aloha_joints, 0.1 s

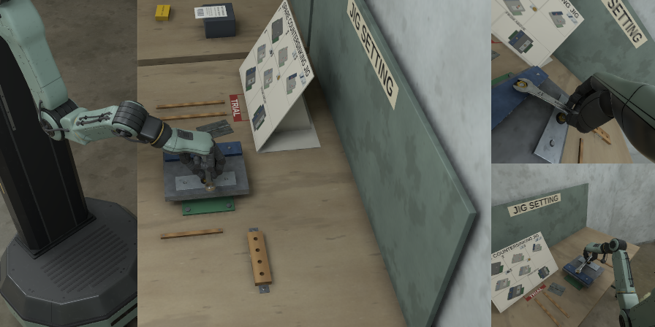R joints -6 8 116 30 -82 -41, 585 176 99, 23 11 -97, 58 78 23, 11, tips 19 43 147, 30 73 151, 7 74 151, -14 52 68. Torso joints 660. Base. Camera 1445 -551 1223, -50 51 -70, 71 70 0
[-0.104, 0.136, 2.029, 0.527, -1.437, -0.718, 0.09, 0.019, 0.043, 0.147, 0.030, 0.073, 0.151, 0.007, 0.074, 0.151, -0.014, 0.052, 0.068, 0.660, 0.000, 0.000, 0.000]

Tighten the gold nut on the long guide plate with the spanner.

[-0.098, 0.125, 2.043, 0.512, -1.445, -0.708, 0.00, 0.022, 0.064, 0.140, 0.027, 0.054, 0.144, 0.007, 0.056, 0.143, -0.014, 0.051, 0.068, 0.660, 0.000, 0.000, 0.000]
